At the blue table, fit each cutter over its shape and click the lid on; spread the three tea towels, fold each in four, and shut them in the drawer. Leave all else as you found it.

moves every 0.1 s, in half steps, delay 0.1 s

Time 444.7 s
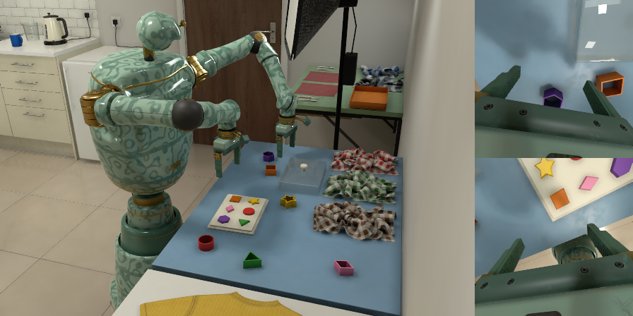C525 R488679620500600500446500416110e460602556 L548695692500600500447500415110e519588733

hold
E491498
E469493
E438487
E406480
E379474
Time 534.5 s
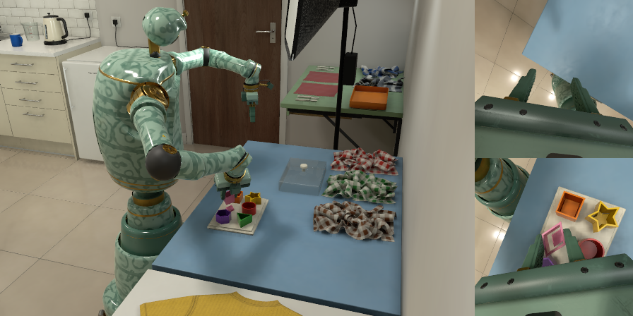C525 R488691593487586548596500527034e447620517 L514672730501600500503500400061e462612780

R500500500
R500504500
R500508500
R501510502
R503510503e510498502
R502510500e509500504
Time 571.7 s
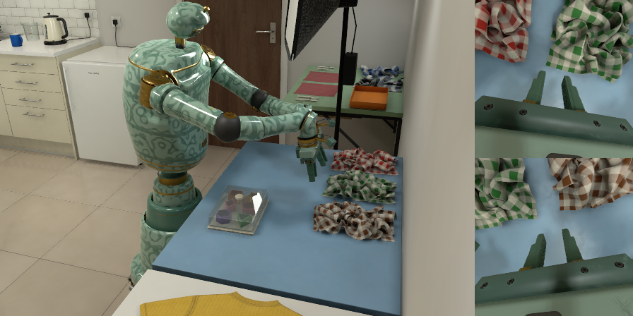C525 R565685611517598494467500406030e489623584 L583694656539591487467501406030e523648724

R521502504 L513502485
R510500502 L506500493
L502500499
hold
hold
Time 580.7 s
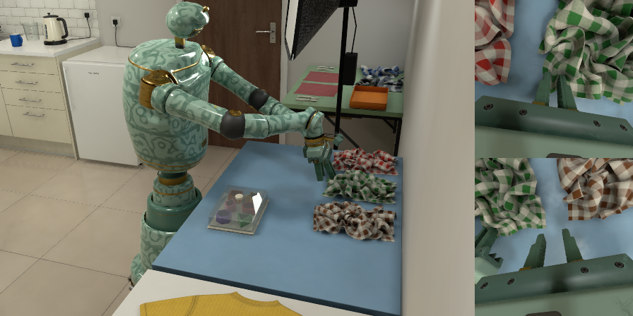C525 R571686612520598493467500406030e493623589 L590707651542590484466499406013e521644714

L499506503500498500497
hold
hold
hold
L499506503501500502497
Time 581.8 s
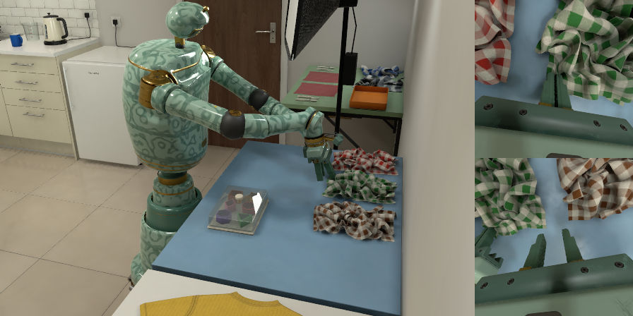C525 R571686612520598493467500406030e493623589 L590707651542589485467499406002e521645714

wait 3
L499508503
hold
hold
L500504504501500502500
L498498505
L499488507501500502500
L497476508501500502500
L496468511
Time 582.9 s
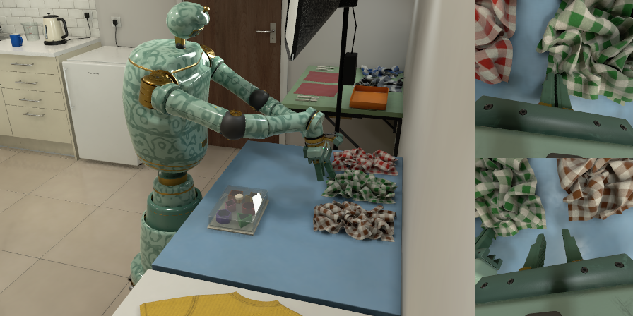C525 R571686612520598493467500406030e493623589 L590706652541590485467500406002e522645715

L496468515
L495470519501500502500
L497472523
L498472525
L496470526
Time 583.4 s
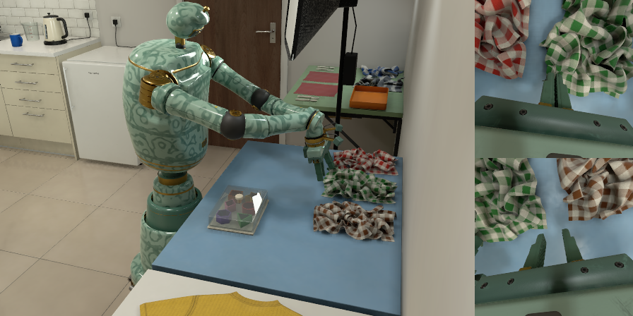C525 R571686612520598493467500406030e493623589 L590698656540590486467500406002e523646722

L496470526
L495472524
L495472524
L497472523
L495478519
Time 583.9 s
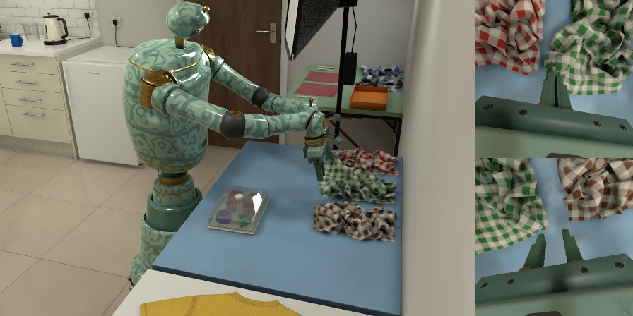C525 R571686612520598493467500406030e493623589 L589690663541590486467500406002e525648729

L496482517
L498486512
L501492506
L499496503
hold
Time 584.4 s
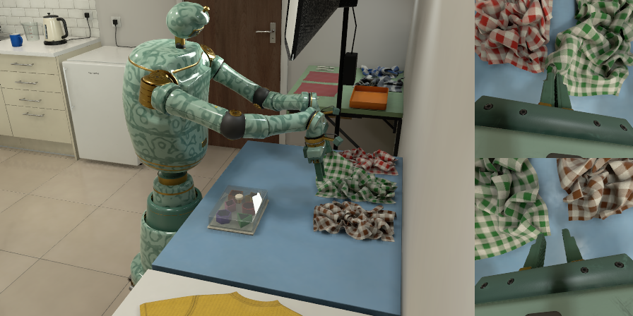C525 R571686612520598493467500406030e493623589 L588685667540590486467500406002e525648733

hold
hold
L499498503
L500496504
L502492510
L502488514499500498500
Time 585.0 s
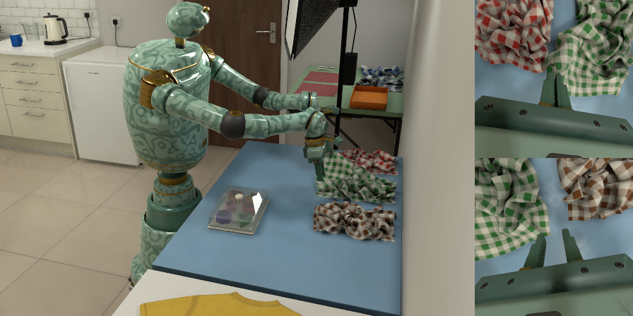C525 R571686612520598493467500406030e493623589 L588685668540590486467500406002e525648733

L502484519e507496521
L503484523
L503482523
L502484521
L503486518
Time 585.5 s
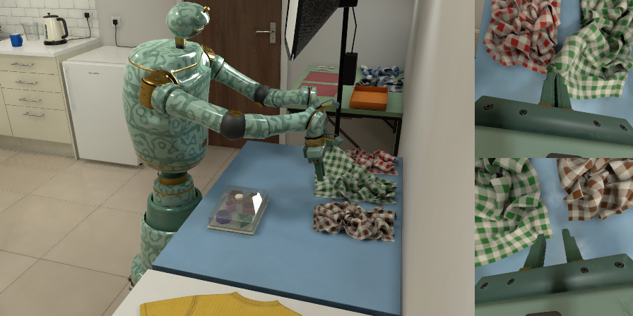C525 R571686612520598493467500406030e493623589 L589681673541590485467500406002e527648738

L502488514499500498500
L502492510
L501496506
hold
hold
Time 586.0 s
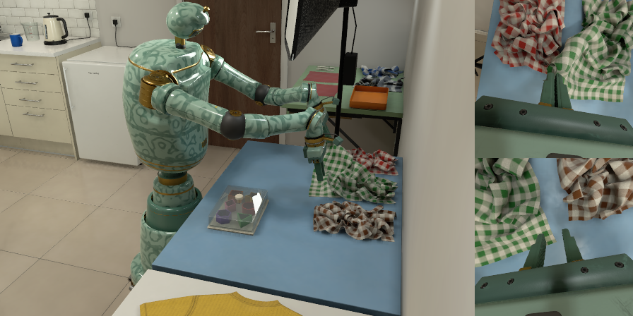C525 R571686612520598493467500406030e493623589 L590679676542590485467500406002e527647741

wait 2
R499504503
R498510505
R496520511500498500500
R495528518500496500500
R494536520500494500500
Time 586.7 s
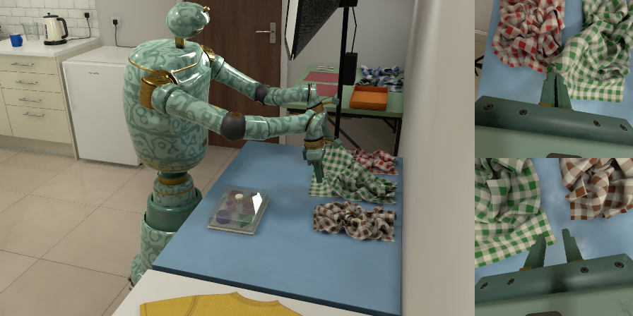C525 R570689613520598493468500405030e493625590 L590679676542590485467500406002e527647741

R494540522
R494542522500496500500
R495540524500494500500
R495534519
R496526515500498500500
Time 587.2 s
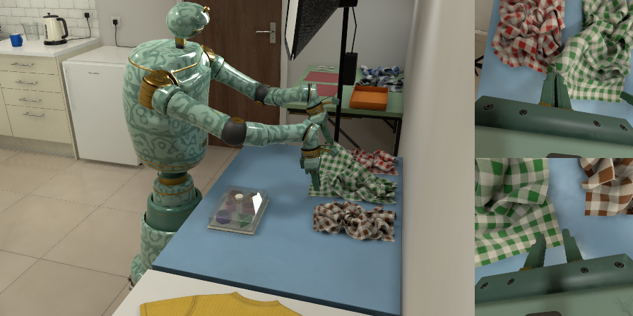C525 R569700620520598494472500404030e493631594 L590679676542590485467500406002e527647741

R496518511502498499500
R498510505
R498504501
hold
hold
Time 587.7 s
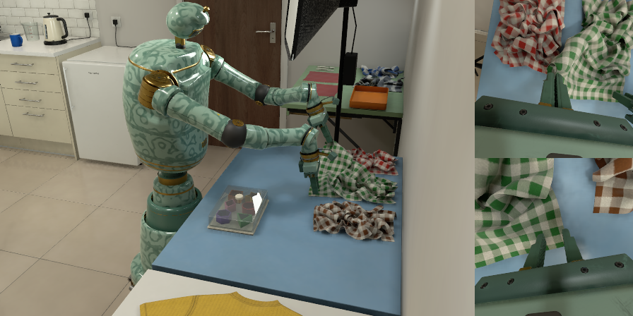C525 R569704621520598495473500404030e493633596 L590679676542590485467500406002e527647741

hold
R500500500
R500504500
R499506503
R498506501
R498506501
R498506501
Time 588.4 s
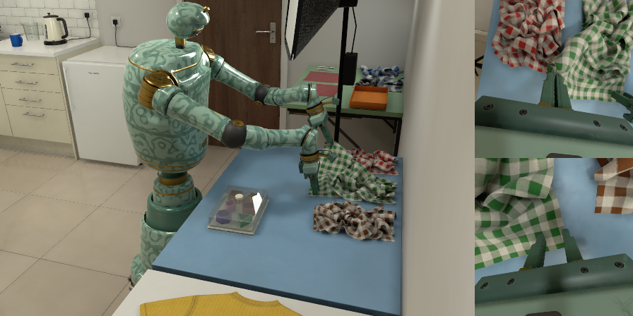C525 R569705621520598495473500404030e493634596 L590679676542590485467500406002e527647741

R500504500
R500504500500498500497
R498508501500498500496
R500500500500500500500
R500500500500502500503
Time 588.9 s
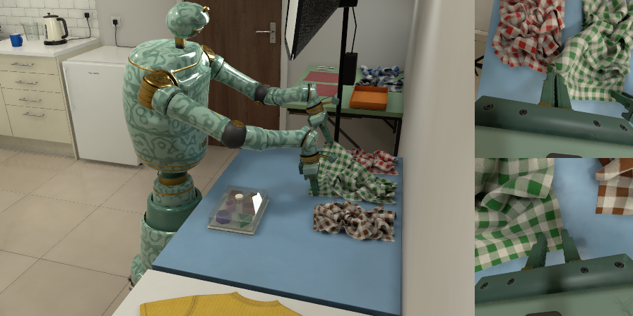C525 R569706621520598495474500403026e493635597 L590679676542590485467500406002e527647741

R500500500
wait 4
R498500501
R498502501
R498504501
hold
R498504501500498500495
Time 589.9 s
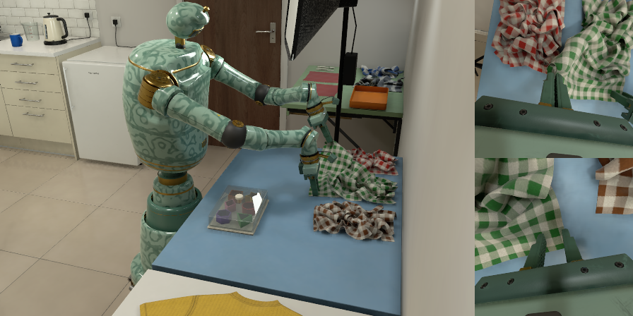C525 R569706622520598494473500404029e493635597 L590679676542590485467500406002e527647741

hold
hold
hold
R497506499500500500495
hold
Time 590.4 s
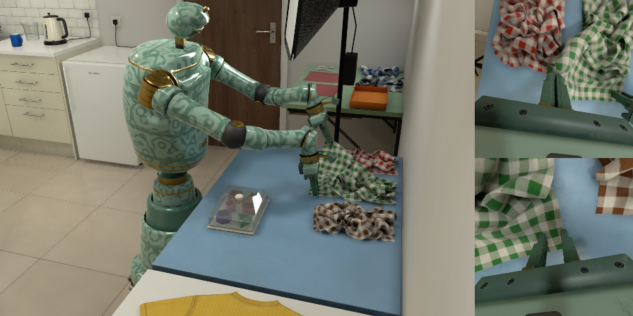C525 R569706622520598495474500403020e493635597 L590679676542590485467500406002e527647741

hold
R498504501
R498504501500500500495
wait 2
R499506498
R499506498501500502495
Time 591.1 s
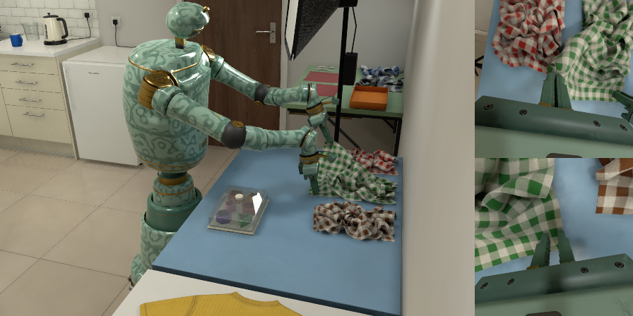C525 R569706622521598495474500403015e493635596 L590679676542590485467500406002e527647741

hold
R498504501
hold
R500504500500500500497
hold
hold
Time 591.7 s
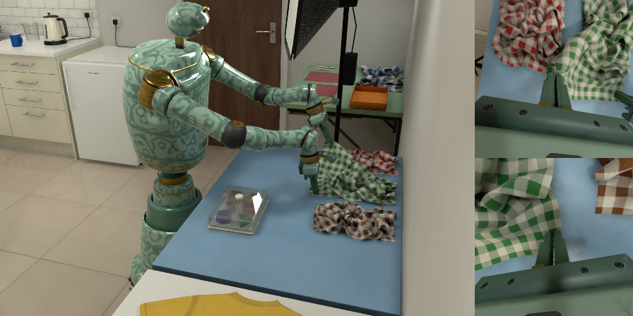C525 R569706621520598495474500403005e493635597 L590679676542590485467500406002e527647741

hold
R498506501500500500495
hold
R498504501
hold
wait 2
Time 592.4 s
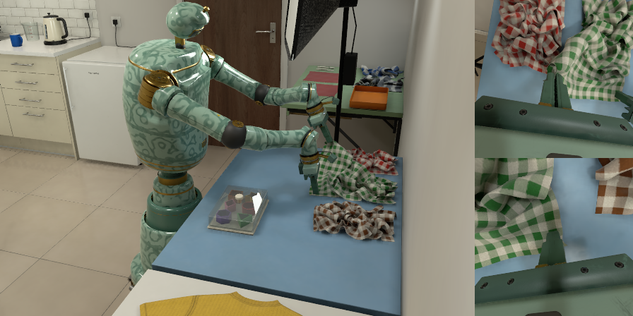C525 R569706621520598495474500403000e493635597 L590679676542590485467500406002e527647741

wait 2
L499502498
L497506499
L497512497
L496516495
L494520492
L492524492
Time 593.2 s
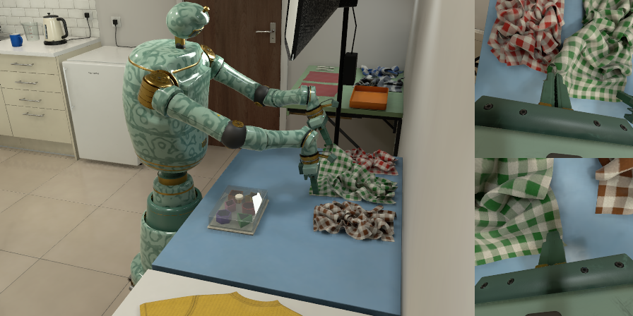C525 R569706621520598495474500403000e493635597 L589682675542590485467500406002e527648741

L493522494
L496518495
L496512495
hold
L499500498
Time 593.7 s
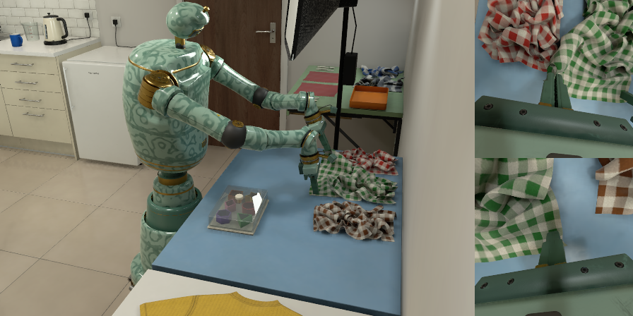C525 R569706621520598495474500403000e493635597 L588687673542590485467500406002e525651740

L500500500
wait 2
R500502500
R498498501500500500510
R499494503
R501488506500500500522
R500488509
R498492510500500500505
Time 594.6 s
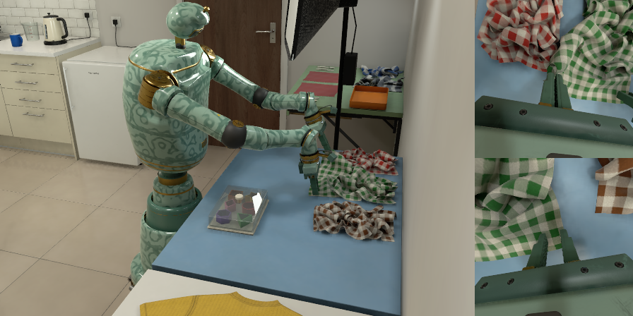C525 R569705622520598495474500403025e493634596 L588687673542590485467500406002e525651740

R499496507
R500496504
R499498503
hold
hold
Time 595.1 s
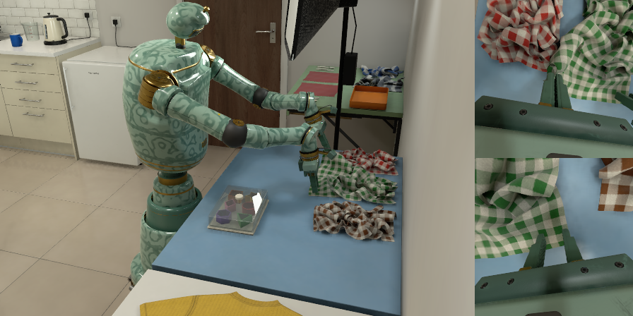C525 R569704624520598495474500404030e494634597 L588687673542590485467500406002e525651740

R493500505
R490502507
R491502504
R496500502
hold
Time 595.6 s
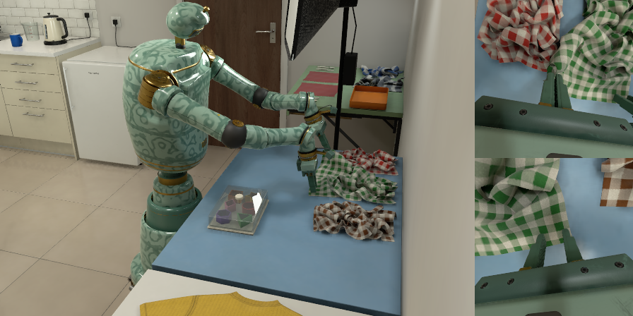C525 R567704625520598495474500403030e493634596 L588687673542590485467500406002e525651740

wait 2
R500502500
R500504500
R498506501
R498506501
R498506501
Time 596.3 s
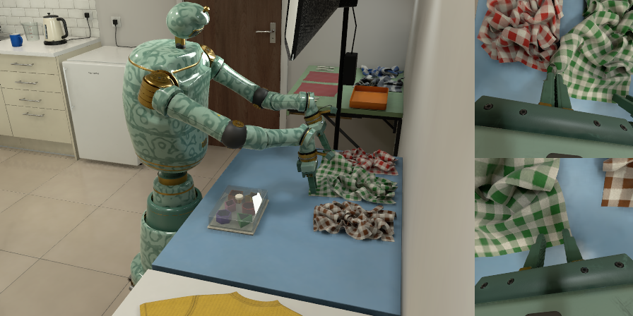C525 R567706625520598495474500403030e493635597 L588687673542590485467500406002e525651740

R500504500
R500506500
R500508500
R500498500
hold
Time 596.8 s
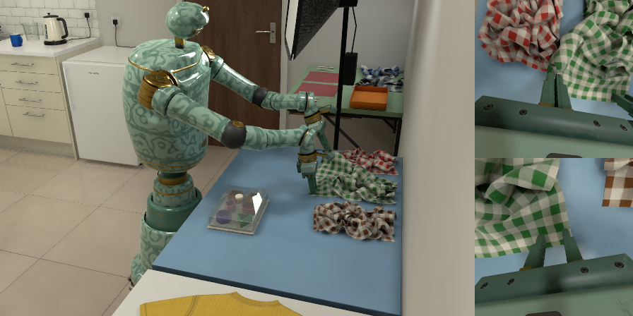C525 R567706625520598495474500403030e493635597 L588687673542590485467500406002e525651740

R500500500
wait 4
R498502501
R498504501
R498506501
R500506500500500500496
hold
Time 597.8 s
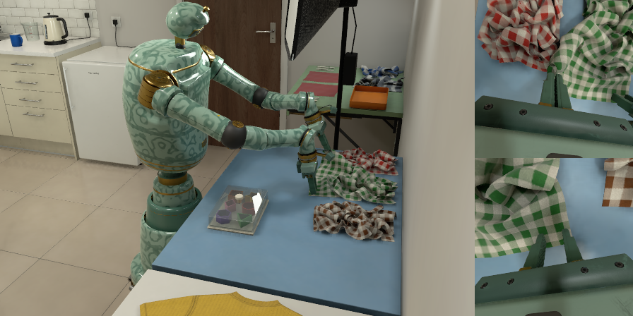C525 R567706625520598494474500403030e493635597 L588687673542590485467500406002e525651740

R499506503500502500490
hold
hold
R499506503
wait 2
R499506503500498500495
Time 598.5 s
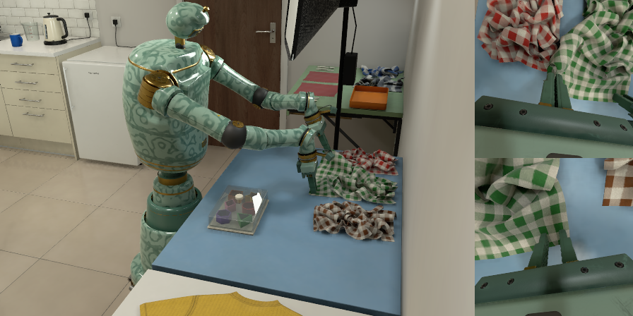C525 R567706625520598494473500404020e493635597 L588687673542590485467500406002e525651740

hold
R499506503500500500495
R500506504
R500506504500500500497
hold
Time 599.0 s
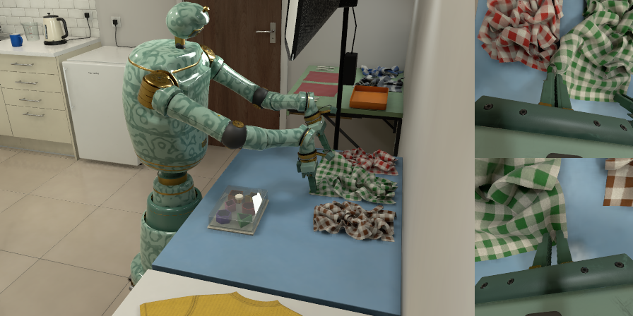C525 R567706625520598494473500404010e493635597 L588687673542590485467500406002e525651740

R499506503500500500495
R500506504
hold
hold
hold
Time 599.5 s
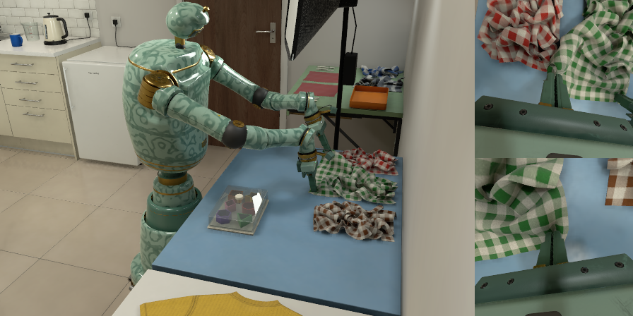C525 R568706626520598494473499404002e493635598 L588687673542590485467500406002e525651740

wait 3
R500498500502500499500 L498496501
R500490500501500497500 L496490500499500498500
R497474497500502496500 L492480497498500496500
R495458493499504494500 L488472498498500496500
R494446492499504492500 L487466499499500492500
R493442494497504488500 L488462498498500490500
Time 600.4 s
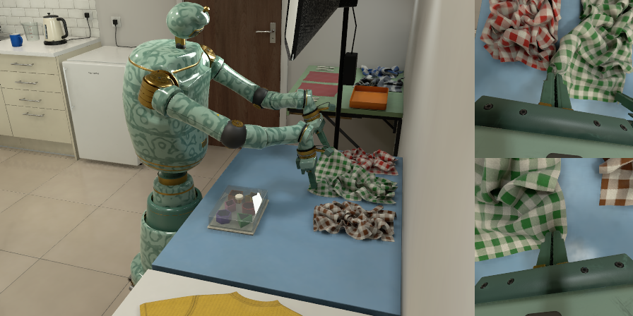C525 R567701625524597494472501404002e492633594 L586683673544589484467500406002e525651741

R492438492495502485500 L488460498495500489500
R492438491494502481500 L488458498494500487500
R490438491493502479500 L488458498494500487500
R490440491493502479500 L491458500497500488500
R490440491492500482500 L491458500497500488500
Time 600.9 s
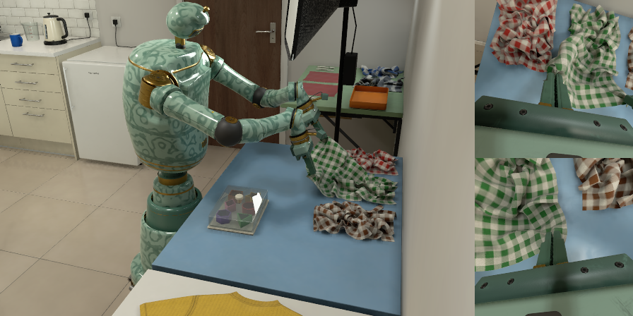C525 R565684623539592489470501405002e488627584 L584672672553583481467500406002e525651744

R490440491492500482500 L490458498494500487500
R490438491493502479500 L488458498494500487500
R488438492493502479500 L489458500497500488500
R490438491493502479500e487472480 L491458500497500488500
R490438491493502479500 L490458498494500487500
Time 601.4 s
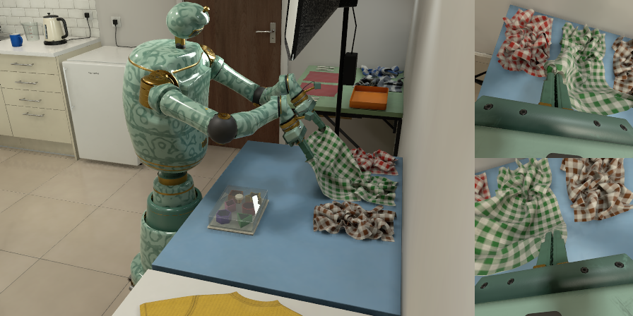C525 R563669621554583483469500405002e484621576 L581662672561576478467500406002e525651745

R491438493493500479500 L489458500494500487500
R491440493493500479500 L489460500495500489500
R491446493495502483500 L491464500498500490500e507492501
R491458495496502486500 L493472499498500490500e507492501
R497472497496502491500 L496480500
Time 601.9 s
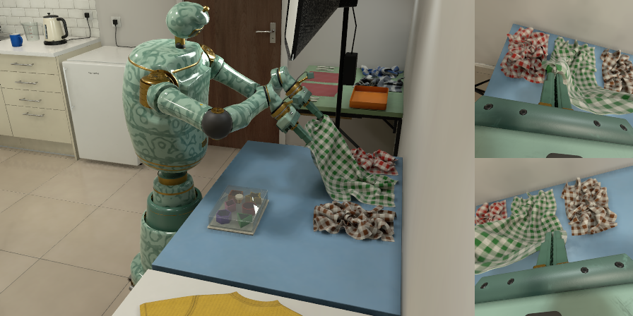C525 R560651619569568477468501405002e480615572 L579650672570567475467500406002e526650745

R497482497498500494500 L496488502498500496500
R497492499499500498500 L498494501
hold
hold
hold
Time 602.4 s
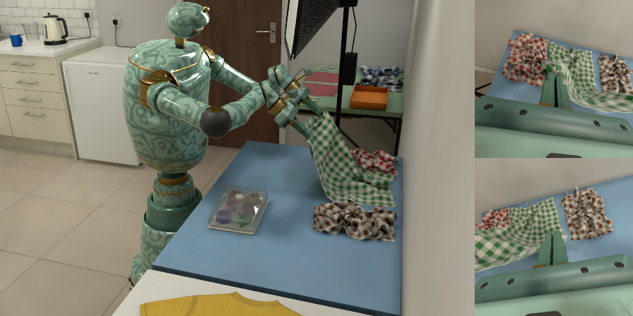C525 R559647618572565475467500406002e480614571 L578647672572564475467500406002e526649746

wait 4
R498492501499500498500 L498492501499500498500
R498484501498500496500 L496482502498500496500
R496470502497500493500 L496468502498500494500
R494456502496500491500 L494458502496500491500
R494444501497500488500 L495446504495500489500
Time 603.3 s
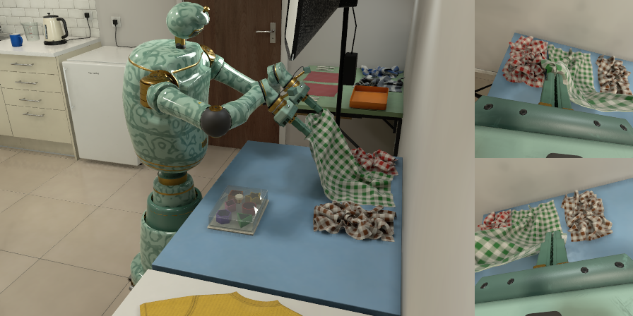C525 R559644618574562474467500405002e480613571 L578643672574562474467500406002e527648745

R494438501496500486500 L496438506494500487500
R494436502494500485500e499470498 L493436505495500485500
R494436501494500485500 L493438505495498485500
R494434501496500486500 L493436505494500487500e514478496
R494436501496502486500 L493436505494500487500e514476496
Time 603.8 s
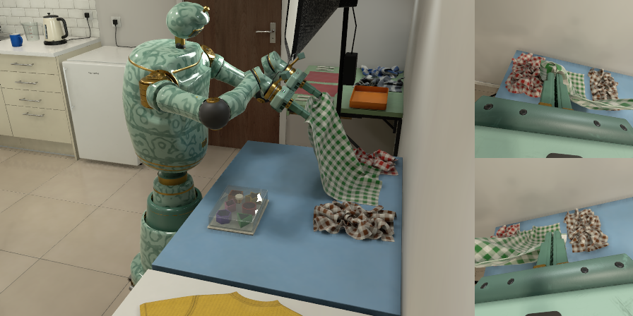C525 R558627618581551472468500405002e479606570 L577627673581551472467500406002e529645744

R494436502494502485500 L493436505495500485500e511476495
R493434503494500485500 L493436505495500485500
R492436501496500486500 L493436505494500487500
R494436501496500486500 L493436503494500487500
R494434501494500485500 L493436503495500485500
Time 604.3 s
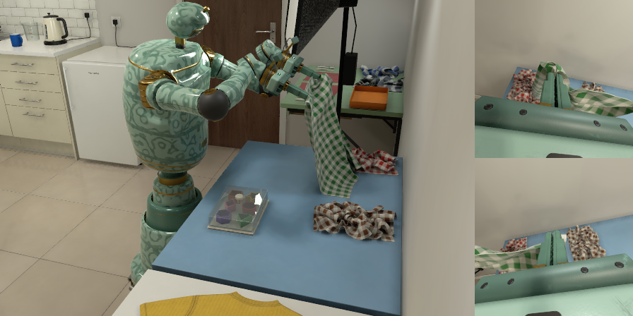C525 R556609619587539470467500406002e479599570 L575610674587539469467500406002e532638742

R492438501494500485500 L493438505495500485500
R493446503497500488500 L494446507495500489500e511474500
R496458502496500491500 L495458504496500491500
R498470501497500493500 L497472503497500493500
R498482501 L498482501
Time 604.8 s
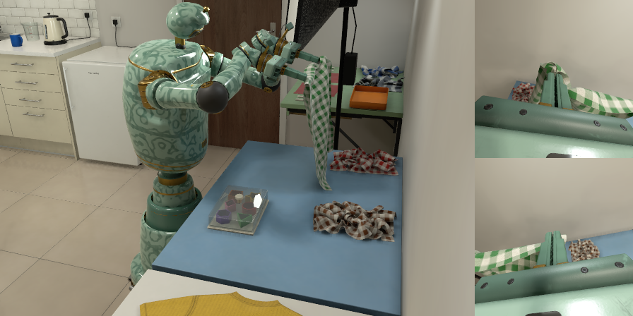C525 R554594619591528468467500406002e478594571 L574595675591528468467500406002e535632741

L498490501
hold
hold
R498498501
hold
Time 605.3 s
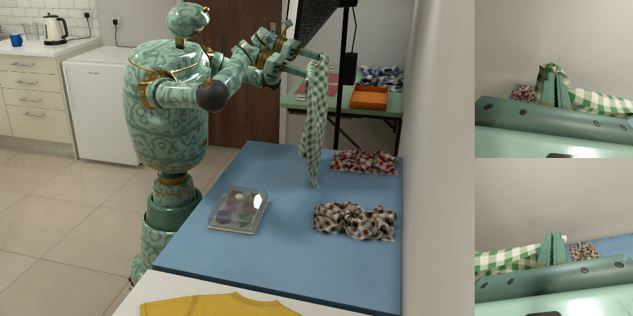C525 R554592619591526468467500406002e478593571 L574592675591526468467499406002e535631740

hold
hold
hold
hold
hold
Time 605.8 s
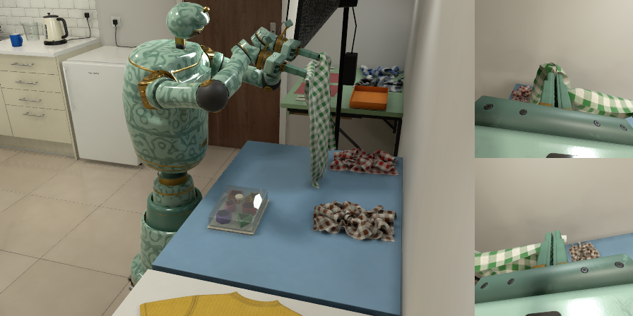C525 R554592619591526468467500406002e478593571 L574593675591526468467499406002e535631740

hold
hold
hold
hold
hold
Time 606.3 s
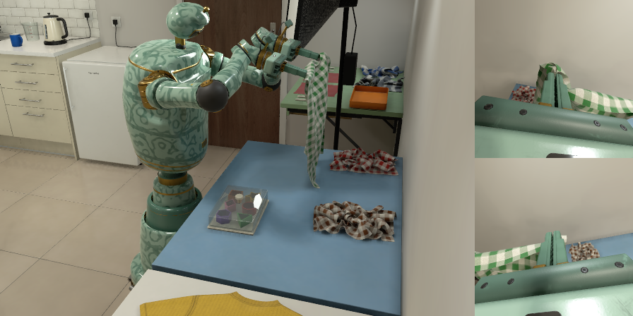C525 R554592619591526468467500406002e478593571 L574593675591526468467499406002e535631740

hold
hold
hold
hold
hold
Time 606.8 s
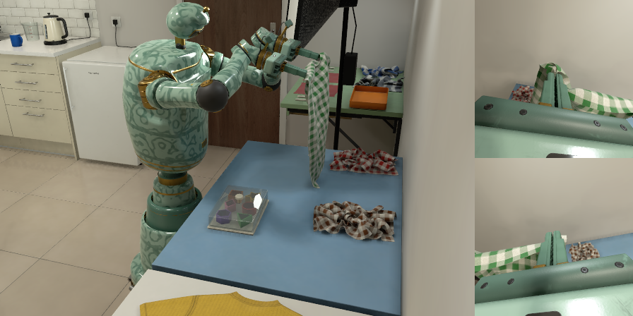C525 R554592619591526468467500406002e478593571 L574593675591526468467499406002e535631740

hold
hold
hold
hold
hold
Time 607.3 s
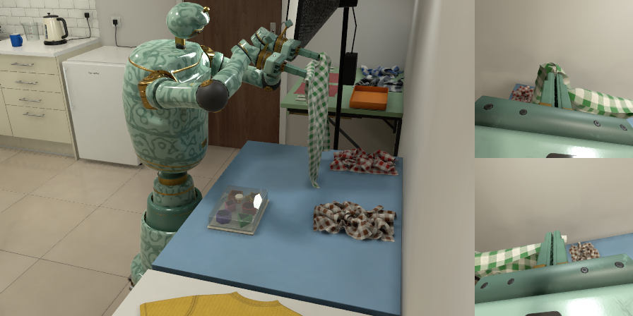C525 R554592619591526468467500406002e478593571 L574593675591526468467499406002e535631740

hold
hold
hold
hold
hold
